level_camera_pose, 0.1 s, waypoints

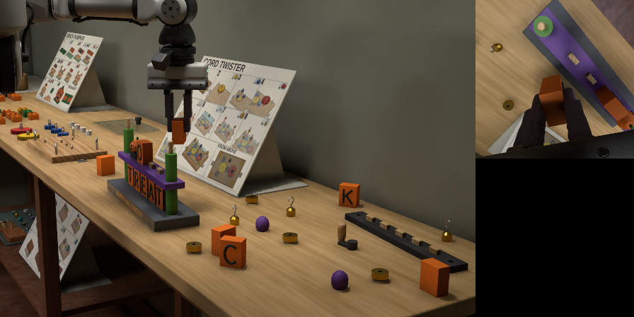R -113 255 1347, 0 100 0, -100 0 6, 21. Base. Camera 434, 0 23 97, 100 0 0
R472564587500600500400500506021 B500500500

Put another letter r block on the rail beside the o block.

R464562590500600501403500476000
